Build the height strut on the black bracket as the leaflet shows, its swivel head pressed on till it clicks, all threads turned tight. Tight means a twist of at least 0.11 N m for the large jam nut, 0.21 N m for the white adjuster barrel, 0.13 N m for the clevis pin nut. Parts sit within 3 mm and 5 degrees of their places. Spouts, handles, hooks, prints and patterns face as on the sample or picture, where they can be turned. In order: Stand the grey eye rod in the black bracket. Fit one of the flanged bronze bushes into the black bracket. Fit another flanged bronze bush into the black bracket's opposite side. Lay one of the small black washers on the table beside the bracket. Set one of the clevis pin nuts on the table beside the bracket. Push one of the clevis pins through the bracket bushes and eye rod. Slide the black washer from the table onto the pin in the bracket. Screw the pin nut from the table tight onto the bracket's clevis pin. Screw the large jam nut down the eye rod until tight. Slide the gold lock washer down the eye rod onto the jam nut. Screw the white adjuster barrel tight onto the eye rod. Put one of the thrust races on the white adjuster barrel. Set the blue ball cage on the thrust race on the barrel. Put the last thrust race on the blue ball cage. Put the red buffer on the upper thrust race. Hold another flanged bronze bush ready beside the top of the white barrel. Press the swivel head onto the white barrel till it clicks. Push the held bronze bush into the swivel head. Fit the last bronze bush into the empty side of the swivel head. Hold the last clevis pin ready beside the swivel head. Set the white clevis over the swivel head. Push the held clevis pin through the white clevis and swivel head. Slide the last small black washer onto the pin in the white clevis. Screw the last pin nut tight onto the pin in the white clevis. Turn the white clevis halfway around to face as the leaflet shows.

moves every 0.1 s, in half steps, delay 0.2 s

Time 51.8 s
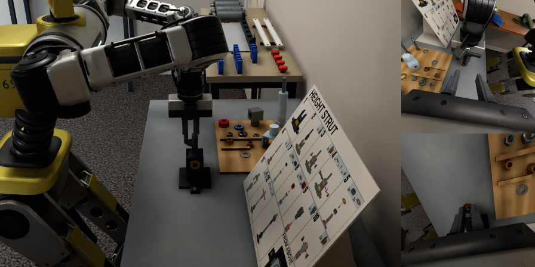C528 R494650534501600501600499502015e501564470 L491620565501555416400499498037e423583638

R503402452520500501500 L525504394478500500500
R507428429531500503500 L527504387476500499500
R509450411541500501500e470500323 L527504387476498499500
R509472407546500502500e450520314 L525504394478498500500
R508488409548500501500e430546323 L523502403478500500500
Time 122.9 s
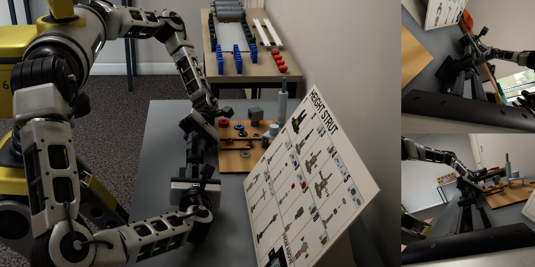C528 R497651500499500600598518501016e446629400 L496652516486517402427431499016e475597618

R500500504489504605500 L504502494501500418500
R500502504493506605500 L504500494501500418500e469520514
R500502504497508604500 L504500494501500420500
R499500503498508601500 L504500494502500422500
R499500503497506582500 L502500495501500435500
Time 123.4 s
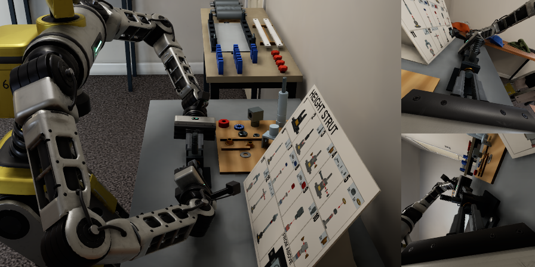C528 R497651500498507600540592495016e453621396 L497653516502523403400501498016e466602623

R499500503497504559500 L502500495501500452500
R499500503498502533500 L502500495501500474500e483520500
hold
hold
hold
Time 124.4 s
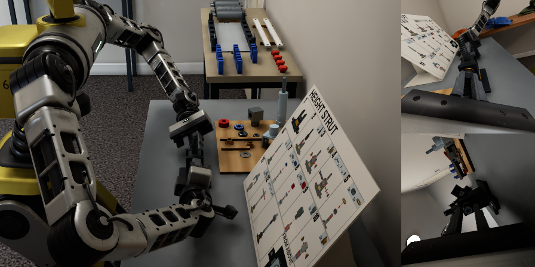C528 R497651500498507600479598493026e456618395 L498652517513521403412548498016e457610625

R500502500501494408500 L497502497500502573500
R500500500502492399500 L497500497500500579500
R500500500502492399500 L497500497499500580500
R500500500508496398500 L497500497499500580500e538480481
R500500500514496398500 L497500497499500582500
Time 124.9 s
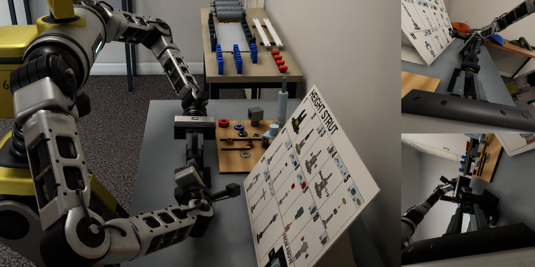C528 R497651500498507600545589494026e453621395 L497653516501523403400497498016e464604624

R500500500512498397500 L497498497501500581500
R500500500505500397500 L497498497500500579500
R500500500502500399500e483518511 L497498497499500580500e530494478
R500500500501500401500 L497496497500500579500
R500500500499500419500 L499498498501500564500
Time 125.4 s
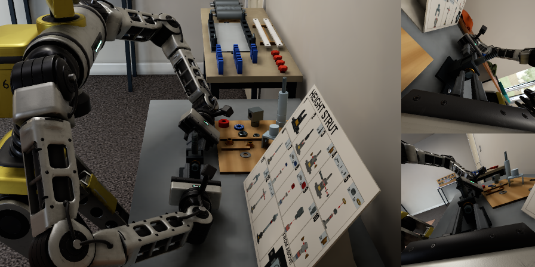C528 R497651500499500600600503501026e445629400 L496652516484515402435424499016e473601619

R500500500497500443487 L499498498500500545500
R500500500497498471500 L501498497499500524500
R500500500499498498500 L501500497500500506500
R500500500502500523500 L501500497501500485500
R500500500504500544500 L501502497500500466500
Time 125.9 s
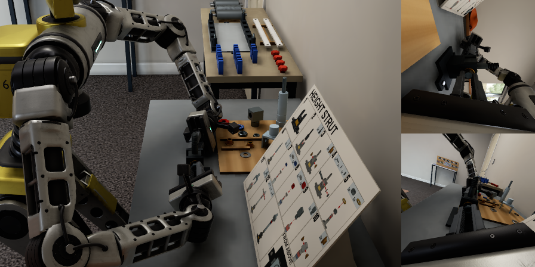C528 R497651500498502600587451502017e442632403 L496652516479506402474404500016e477601615

R500498500501500570500 L501502497500498444500
R500498500498500591500 L503502497500498427500e483496517
R500500500498500600500 L503504497501500418500
R500500500498500601500 L503504497501500418500
R500500500492502602500 L503502497501500418500
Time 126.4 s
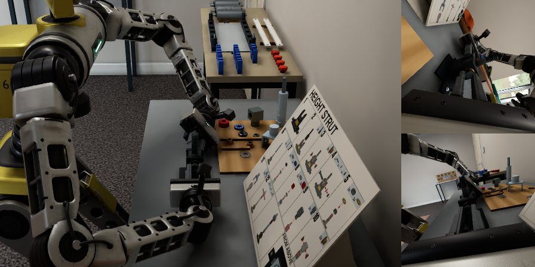C528 R497651500498500600600509502017e445630401 L496652516484515402433426499016e474600618

R500500500486504604500 L506502498501500418500
R500500500488506603500e531462480 L506502498501500418500
R500500500495506603500 L505500496501500420500
R500500500498506601500 L505500496501500420500
R500500500499508599500 L503500497500500421500e462528508
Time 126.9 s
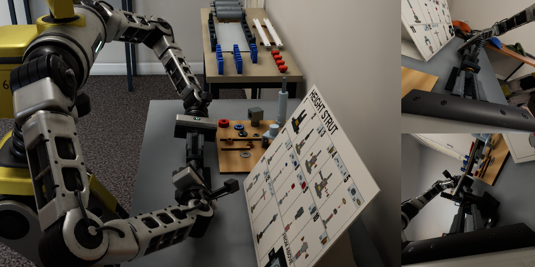C528 R497651500499507600548588494017e452622396 L497653516500523403400493499016e466604623

R500500500499506580500 L503500497501498435500
R500500500498504556500 L503498497502500454500
R500500500499502530500 L501500497501500474500
R500500500500500511500 L501500497
hold
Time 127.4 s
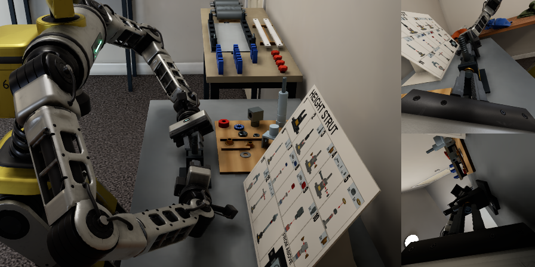C528 R497651500499507600476597493017e456617394 L498652516513520403412548498016e456610625

hold
R500500500499500498510
R500500500499500492500 L501500497501500502500
R502502499500498477500 L501500497500500517500
R499502498501498457500 L499500496498500535500
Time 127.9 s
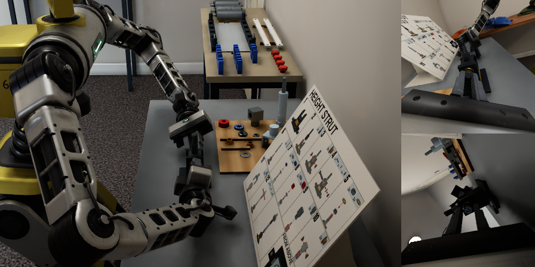C528 R497651500498507600475597492027e456617394 L498652516513520403413549498016e456611625

R500500500501496431500 L497502497498500556500
R500500500502494409500 L497502497499500571500
R500500500502492400500 L497500497500502579500e546468486
R500500500502492399500 L497500497499500582500
R502500499508496398500e479526512 L497500497499500582500
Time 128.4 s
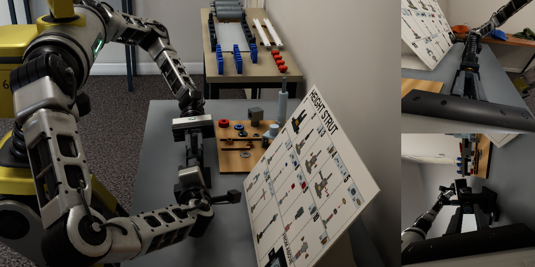C528 R497651500499507600535593494027e453620395 L497653516503523403400505498016e462606624

R500500500514496398500 L497500497499500582500
R500500500512498397500 L497498497499500580500e535484480
R500500500505500397500 L497498497500500579500
R500498500502500399500 L497498497501500581500
R500500500501500401500 L499498498500500579500
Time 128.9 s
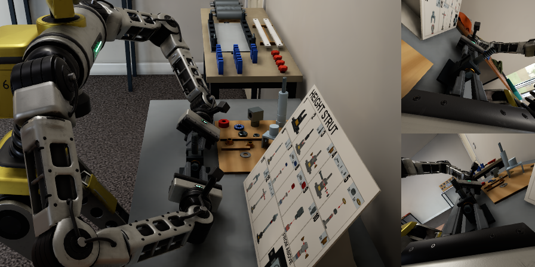C528 R497651500499500600597523501027e447628399 L496652516486517402425434499016e472601620

R500500500499500419500 L499498498499500565500
R500500500497500443487 L499498498500500545500
R498500501497500471500 L499500498500500523500
R500500500501500497500 L501500497500500506500
R500500500502498523500 L501500497501500485500e501494502
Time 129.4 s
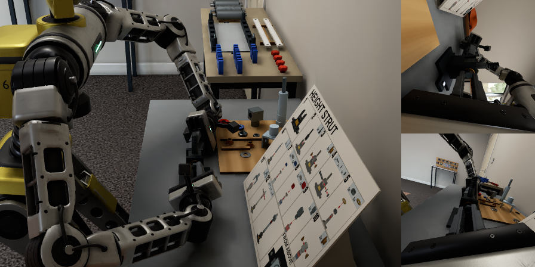C528 R497651500499501600587451502017e442633403 L496652516479506402473404500016e477601615

R500500500501500542500 L501502497502498465500
R498500501501500568500e517482487 L501502497500498444500
R498500501501500592500 L501504497500500427500
R500500500498500601500 L503504497501500418500
R501500502496500602500 L503502497501498418500
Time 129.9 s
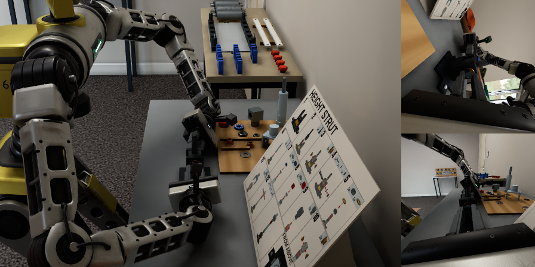C528 R497651500499500600599490501017e444631402 L496652516482513402445416499016e475600617

R501500502492502602500 L504502499501500418500e474510516
R500500500486504602500 L504502499501500418500
R500500500488504603500 L505502496499500419500
R500500500495506603500 L506500498501500420500
R500500500499508603500 L506500498501500420500e466522511
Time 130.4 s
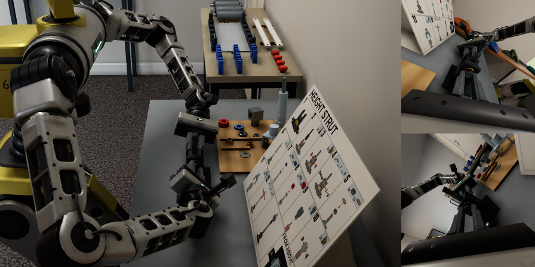C528 R497651500498507600564577496017e450624397 L497653516497522403402478498016e468602622

R500500500499508599500 L506500498500500421500
R500500500499506580500 L503500497501500435500
R500500500499504558500 L503500497502500454500
R500500500499502530500 L501500497501500476500
R500500500499500509500
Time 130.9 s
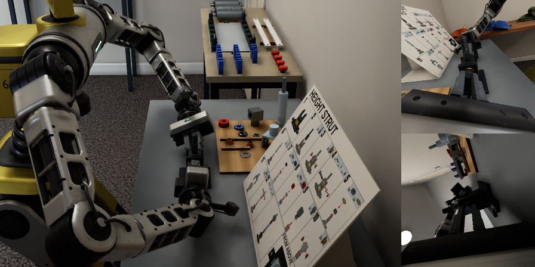C528 R497651500499507600483598493017e455618395 L498653516512521403410544499016e458609625

hold
L501500497500500500500
hold
R500500500500500500510
R500500500499500498500e506496500
R500500500500500494500 L501500497499500503500
R502500499500498477500 L499500498500500517500
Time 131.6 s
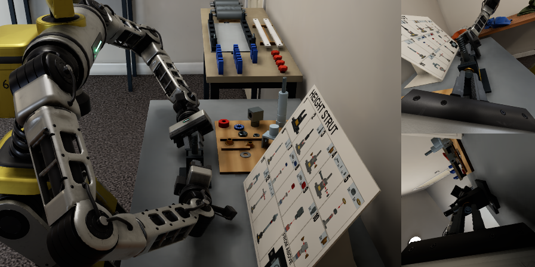C528 R497651500499507600474596492017e456617395 L498652516513520403413550499016e456611625

R500500500501496457500 L499500498501500536500
R500502500501494431500 L497502497500500556500
R500502500502494409500 L497502497498500572500e543470490
R500500500502494400500 L497500497499500580500
R499498498504494398500 L497500497499500582500
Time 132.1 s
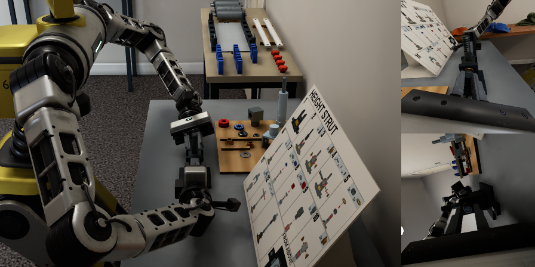C528 R497651500498507600508599493027e455619395 L497653516508523403404527498016e460607625

R500500500508496398500 L497500497499500582500
R500500500512496399500e476534520 L497500497499500582500
R500500500510496398500 L497498497501500581500
R500500500505498397500 L497498497501500581500
R500500500504500398500 L497498497499500582500e533492474
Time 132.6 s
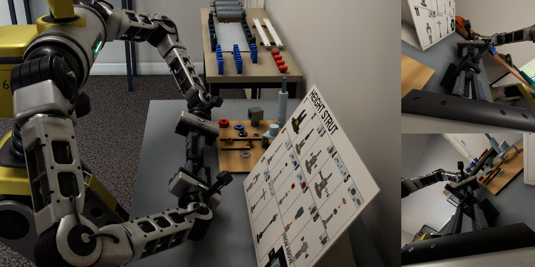C528 R497651500499502600586550500027e448626398 L496652516491520402412453499016e470601621

R500500500501500401500 L499496498500500577500
R500500500499500419500 L499498498501500564500
R500500500499500442487 L499498498501500547500
R500500500499500470500 L499498498499500526500
R500500500499500498500 L501500497500500504500
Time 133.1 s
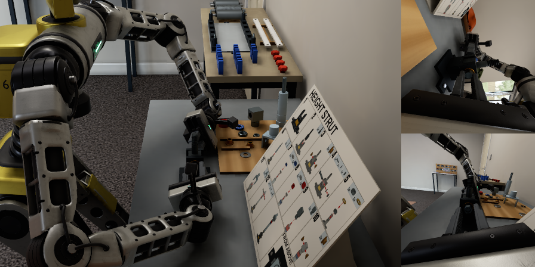C528 R497651500498501600595468502027e442633403 L496652516480509402459409500016e477600615

R500500500500500522500 L501500497501500485500
R500500500501500542500e512490491 L501502497502500465500
R500500500501500570500 L501502497500500444500
R500500500501500592500 L501504497500500427500
R500500500500500601500 L503504497501500420500e477500519
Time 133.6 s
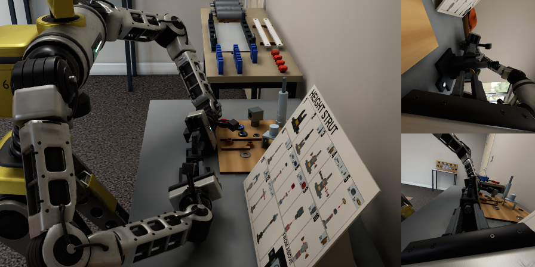C528 R497651500498501600594466502025e443632402 L496652516480509402462408499016e477600616

R500500500496500602500 L504502499501500420500
R500500500490502602495 L504502499499500419500
R500500500486504602500 L503502497499500419500
R500500500490506602500 L506502498501498420500e470516516
R499500498495506603500e527470485 L506500498501498420500
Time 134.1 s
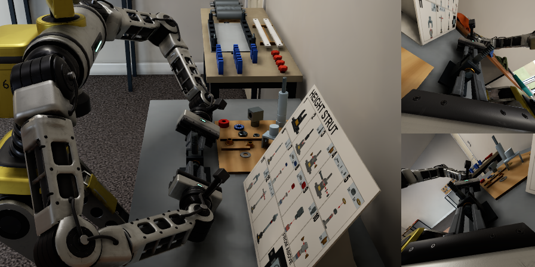C528 R497651500498503600583555500018e449626398 L496653516491521403410457499016e470601621

R499500498496506602500 L506500498501500420500
R499500498498506600500 L506500498500500423500
R499500498499506582500 L503500497502500437500
R499500498501504558500 L503500497502500454500
R499500498501502530500 L501500497500500477500
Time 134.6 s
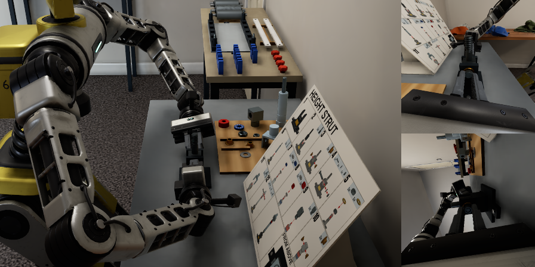C528 R497651500498507600501600493018e455618395 L497653516509522403405530498016e459608625

R499500498499500509500 L501500497499500492500
hold
hold
R499500498501500497510
R499500498499498492508 L501500497500500504500
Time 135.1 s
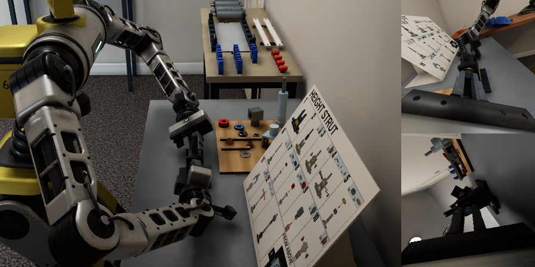C528 R497651500499507600474596493018e456617395 L498652516514520403414550498016e456611625

R500500500500498472500 L499500498500500517500
R502500499500496449500 L499500496499500537500
R500500500500494423500 L497502497499500558500e538470494
R500500500501492403500 L497502497498500574500
R500500500504492393500 L497500497499500580500
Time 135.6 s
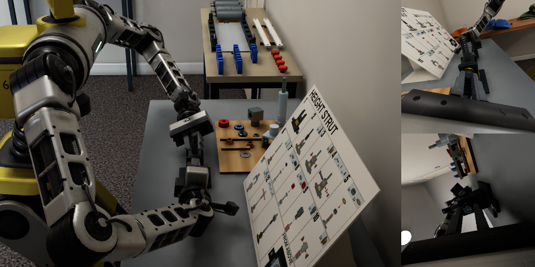C528 R497651500499508600495600492026e455618395 L498653516511522403408538498016e458609625

R500500500505494391500e478526510 L497500497499500582500
R500500500510496391500 L497500497499500582500
R500500500514496392500 L497500497499500582500
R500500500510498391500 L497498497499500582500
R500500500503500392500 L497498497499500582500e534488476
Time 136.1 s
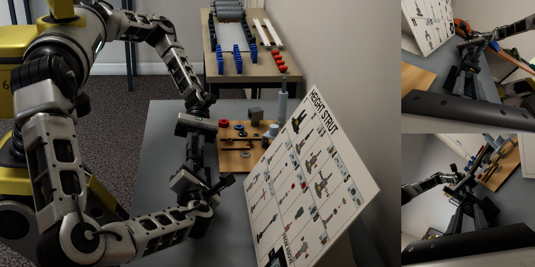C528 R497651500499504600581559499026e449625398 L497653516494522403405468499016e468602622

R500500500501500390500 L497498497499500582500
R500500500500500393500e483516513 L499496498500500579500
R500500500496498412500 L499498498500500566500
R500500500492498435487 L499498498501500547500
R500500500496500467500 L499500498501500525500
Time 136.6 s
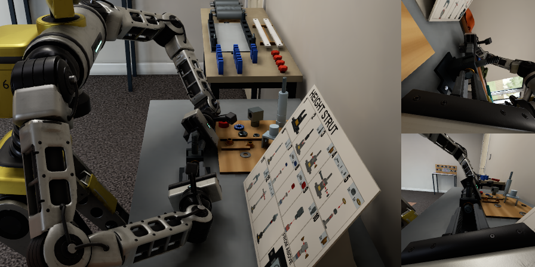C528 R497651500499501600592460501026e442632403 L496652516481510402454411500016e476600616

R500500500499500496500 L499500498500500506500
R500500500503500525500 L501500497499500485500
R500500500507500551500 L501502497500500466500
R501500502507502579500 L501502497500500444500
R501500502502502600500 L501504497501500429500e483496517
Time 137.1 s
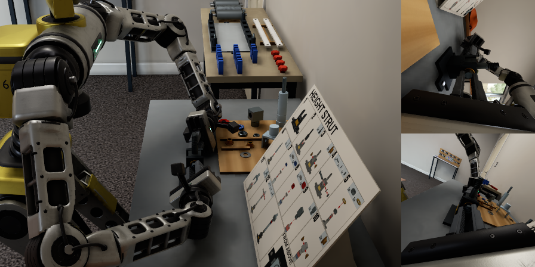C528 R497651500498503600581441503017e442633403 L496652516479507402469405500016e477600615

R500500500500500607500 L503504497500500421500
R500500500499500608500 L503502497501500418500
R500500500492502608500 L504502499501500420500
R500500500489502609500e533460474 L504502499500500421500
R500500500489504609500 L504502499499500419500
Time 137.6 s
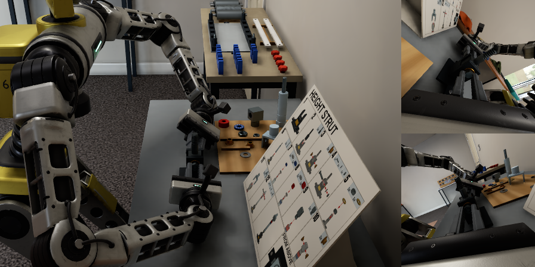C528 R497651500499500600596527501017e446629400 L496652516488519403417444499016e471600620

R500500500492506608500 L506500498501498420500e467518515
R500500500497508608500 L506500498501498420500
R500500500498508606500 L506500498500500423500
R500500500498506589500 L503500497502500437500
R500500500499504565500 L503500497502498456500
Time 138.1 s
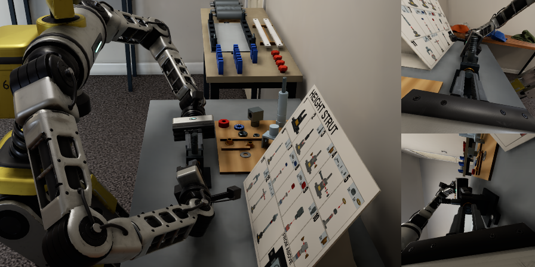C528 R497651500499507600525597494017e454620395 L497653516505523403401516498016e462606624

R500500500499502537500 L501500497500500477500
L501500497
L501500497500500500500
hold
R500500500500500500510
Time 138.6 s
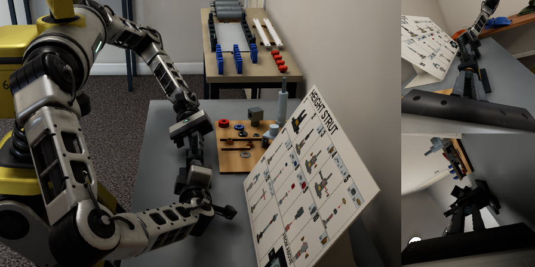C528 R497651500498508600474596492017e457617395 L498652516513520403413550499016e456611625

R500500500501500497500
R500500500501500491500 L499500498501500504500
R500500500500498477500 L499500498500500517500
R500500500499496460500 L499500498498500535500
R500500500501496431500 L497502497498500556500
R500500500502494409500 L497502497498500574500e542466492
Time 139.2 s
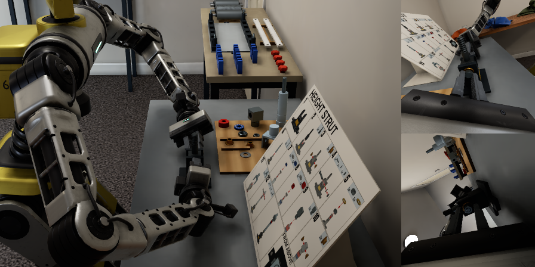C528 R497651500499507600483598492027e456618395 L498652516512521403411546499016e457610625

R500500500501492401500 L497500497499500582500
R502500499504494398500 L497500497499500582500
R500500500509496396500e477528513 L495500498499500582500
R500500500514496396500 L497498497499500582500
R500500500510498398500 L497498497499500582500
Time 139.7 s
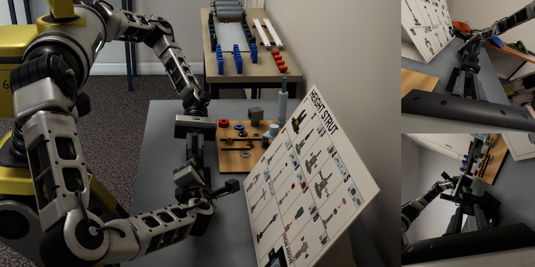C528 R497651501499507600561579496027e451623397 L497653516498523403402482498016e467602623

R499500498504500400500 L497498497499500582500e534488476
R500500500502500399500 L497498499499500582500
R500500500501500401500 L499496498500500577500
R500500500499498419500 L499498498501500564500
R500500500497498443487 L499498498501500547500
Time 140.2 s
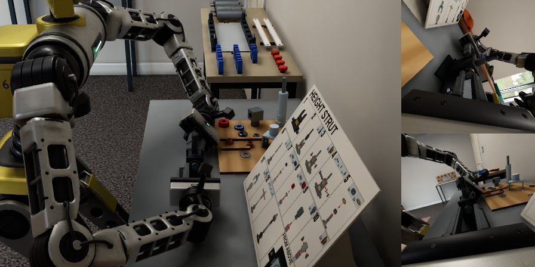C528 R497651500499500600600504501027e444631401 L496652516484515402436423499016e475599617

R500500500499500470500 L499498498499500526500
R500500500501500497500 L501500497500500504500
R500500500502500521500 L501502497500500483500
R500500500501500542500 L501502497500500466500e498494505
R501500502501500570500 L501502497500498444500
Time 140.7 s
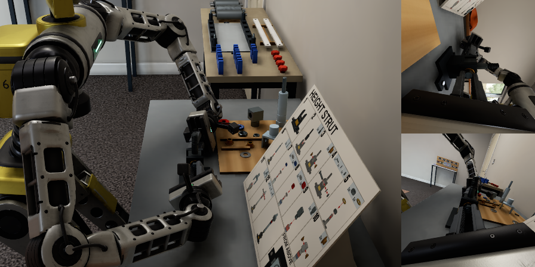C528 R497651500498501600588452502017e442633404 L496652516479506402473404500016e477600615

R501500502501500592500e521478483 L504502499500498427500
R500500500498500601500 L503504497500500421500
R500500500497500604500 L503502497501500418500
R501500502490502602500 L504502499501500418500
R501500502486504602500 L504502499501500418500
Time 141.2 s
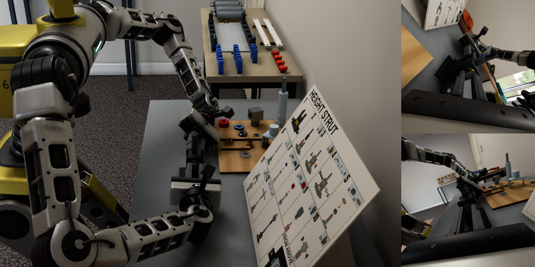C528 R497651500498500600598519502017e446629400 L496652516485517403427431499016e473600619

R500500500490504602500 L504502499500500421500e470516516
R500500500495506603500 L504500499500500421500
R500500500496508602500 L506500498501500420500
R500500500497508598500 L506500498502500422500
R500500500499506580500 L504498499500500438500
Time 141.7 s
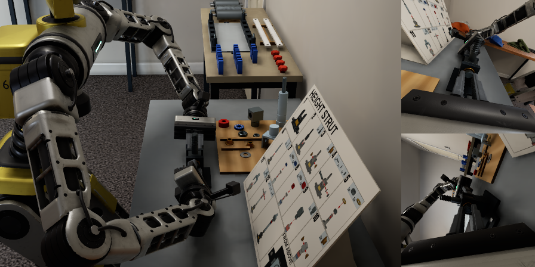C528 R497651501498507600539592494017e453621396 L497653516502523403400501499016e464604624

R500500500501504558500 L503500497500500455500
R500500500500502532500 L501500497501500474500
L501500497
hold
hold
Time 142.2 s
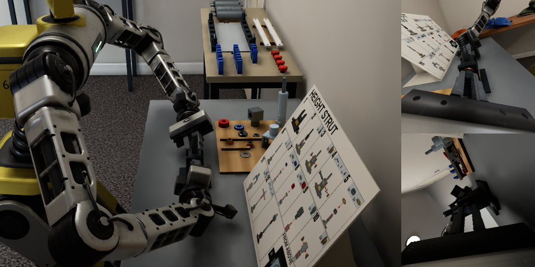C528 R497651501499507600475597492017e456618395 L498653516513520403413549499016e456610625

R500500500502500499510
R500500500500500494509 L501500497499500503500
R500500500500498477500 L499500498500500522500
R502500499501496457500 L499500498499500548500
R500500500501496431500e493508503 L497500497498500574500
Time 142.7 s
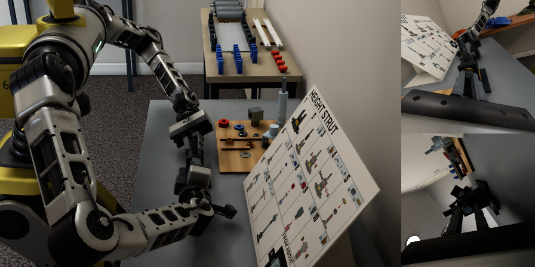C528 R497651501499508600479597492026e456618395 L498653516513520403412548499016e456610625

R500500500502494409500 L497500497498500595500
R500500500501492401500 L495500498499500603500
R500502500502494399500 L495500498500500605500e550470479
R500500500510496398500 L497498497500500605500
R500500500513496401500 L497498499501500603500
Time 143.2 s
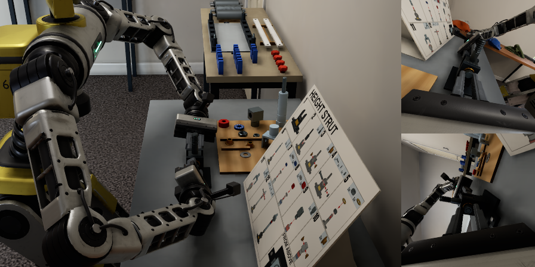C528 R497651501498507600544589494026e453621396 L497653516497523403402482499016e466603623

R500500500510498419500 L499498498500500584500
R500500500506500442488 L499498498500500560500
R500500500502500471500 L499498498500500534500
R500500500500500496500
R500500500500500504500 L501500497501500497500
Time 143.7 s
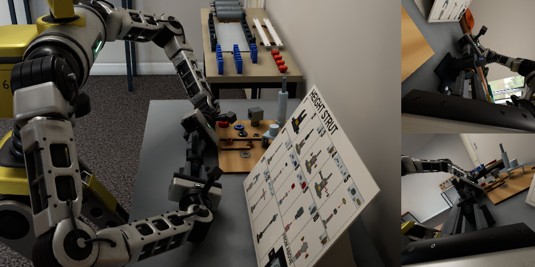C528 R497651501499500600596527501018e447629400 L496652516482512402448415500016e475601617

R500500500500500506500 L501500497501500491500
R500498500499500509495 L501500497500500489500
R500498500499500515490 L501500497501500485500e501494502
R500498500498500529500 L501502497501500470500
R500498500497500542500 L501502497502500454500
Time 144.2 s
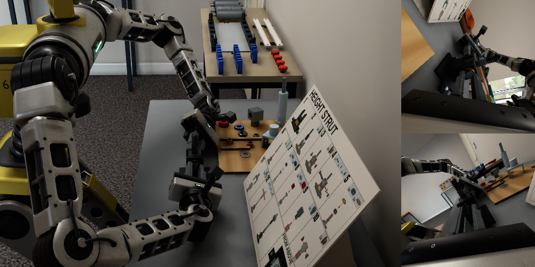C528 R497651501499501600595532501018e447629400 L496652516482513402444417499016e474601617

R500498500496502545500 L502502499501500452500
R500498500495502538500 L504502499499500460500
R500498500496502523500 L502500499499500475500
hold
L501500497
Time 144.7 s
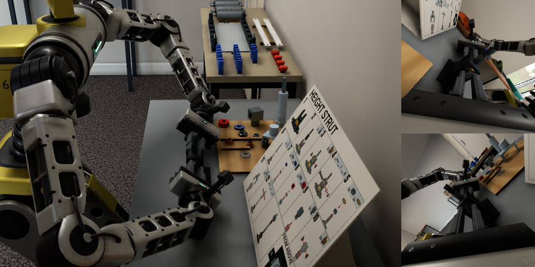C528 R497651501498504600579562499018e449626398 L496652516488519403419442499016e471601620

hold
R500500500500500506500
R500500500497502542500 L502500499500500494500
R500500500492504580500 L502500499501500491500
R500500500494506586500 L501500497501500491500
R499500498497506570500 L501500497501500491500
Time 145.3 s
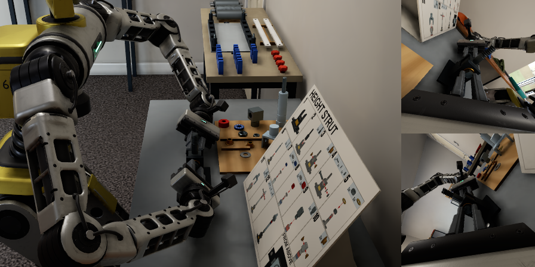C528 R497651501498505600569572497019e450624397 L496652516488519403417444499016e471601620

R497500499500502539491
R497500499501500513492
R498500501501500504492
R498500501501500502500
hold
